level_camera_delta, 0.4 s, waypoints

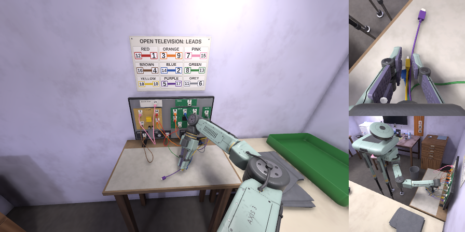R 42 515 440, -31 83 -47, -69 14 71, 18. Base. Head -3 27. Camera 560, 0 45 89, 100 0 0

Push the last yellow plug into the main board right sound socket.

R500511500498501503482 B500500500
